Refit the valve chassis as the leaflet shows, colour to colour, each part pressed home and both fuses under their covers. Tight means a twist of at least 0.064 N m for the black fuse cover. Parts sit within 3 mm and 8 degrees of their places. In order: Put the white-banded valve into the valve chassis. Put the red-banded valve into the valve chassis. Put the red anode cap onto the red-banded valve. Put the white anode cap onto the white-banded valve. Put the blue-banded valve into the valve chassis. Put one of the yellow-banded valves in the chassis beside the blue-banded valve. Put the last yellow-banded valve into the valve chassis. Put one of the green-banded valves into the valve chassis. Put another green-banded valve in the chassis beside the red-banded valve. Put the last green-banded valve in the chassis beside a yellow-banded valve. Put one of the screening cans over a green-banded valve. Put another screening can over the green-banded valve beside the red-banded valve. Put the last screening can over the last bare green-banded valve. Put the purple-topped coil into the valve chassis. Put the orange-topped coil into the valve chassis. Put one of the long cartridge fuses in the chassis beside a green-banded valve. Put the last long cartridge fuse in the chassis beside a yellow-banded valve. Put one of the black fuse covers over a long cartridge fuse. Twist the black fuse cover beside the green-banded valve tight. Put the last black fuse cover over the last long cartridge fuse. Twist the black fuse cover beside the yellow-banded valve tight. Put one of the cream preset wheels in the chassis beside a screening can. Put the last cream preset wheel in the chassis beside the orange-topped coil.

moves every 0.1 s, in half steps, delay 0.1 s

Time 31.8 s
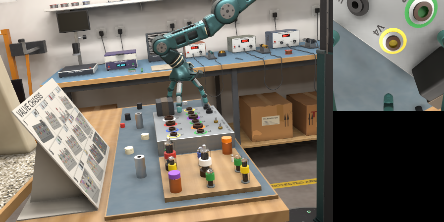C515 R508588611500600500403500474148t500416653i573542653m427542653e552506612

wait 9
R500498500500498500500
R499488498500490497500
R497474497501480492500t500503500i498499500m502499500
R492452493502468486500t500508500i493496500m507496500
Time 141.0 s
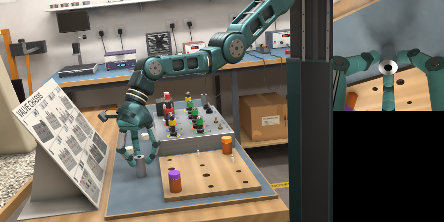C515 R473593492501600500572500569030t500477652i520512653m479512653e542530538

Rt500505500i495497500m505497500
Rt500504498i494497497m506497497
Rt500511494i485491491m515491491
Rt500518490i477487485m523487485
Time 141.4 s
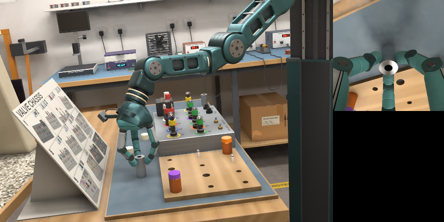C515 R473593492500600500572500569023t500480653i517510653m482510653e542530538

R500490500t500519490i476486484m524486485e499488498
R500472500i477487485e499472498
R500458500e499460498
R502458499i478487486e500458500
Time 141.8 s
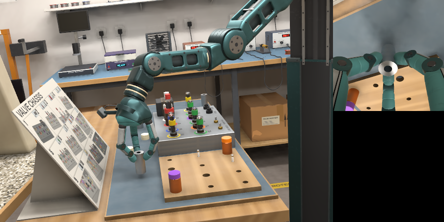C515 R473589492500600500572500569021t500481652i516509652m483510652e542528538

R502466499e500464500
R500482500e500480500
hold
hold
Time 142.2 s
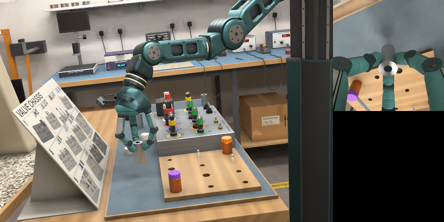C515 R473583492500600500572500569021t500481652i516509652m483510652e542520538

R500500500
hold
hold
R501484502
R503464503
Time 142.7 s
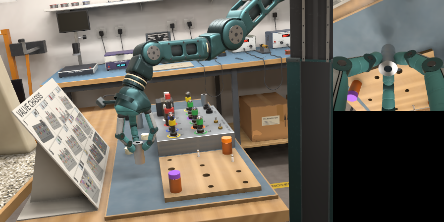C515 R473583492500600500572500569021t500481652i516509652m483510652e542521538

R513444513501500502500
R526430526
R544434542
R555446556
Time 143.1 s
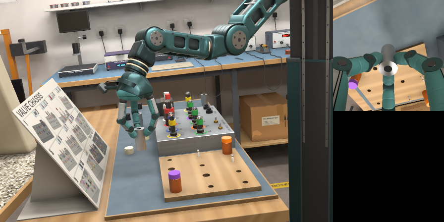C515 R476572495499600500572501569021t500481652i516509652m483510652e545526540

R567462567
R575476573
R577488577
R577496577
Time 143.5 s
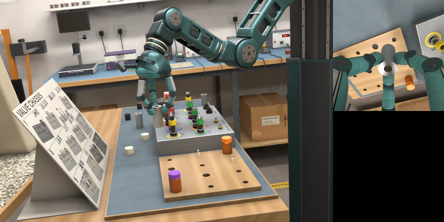C515 R490563508498600500572501569021t500481652i516509652m483510652e554538548

R577500579
R578502578502498496500m523486485
R572504573m523485485
R565506565m523485485
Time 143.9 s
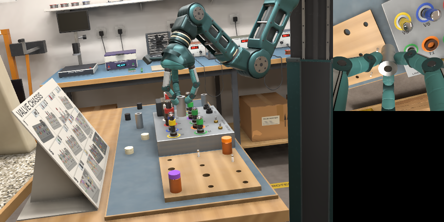C515 R506562525499600500572501569021t500481652i516509652m483510652e566548558

R546508548m522485485
R527512527m522485485
R513512513m522485485
Rm522485486
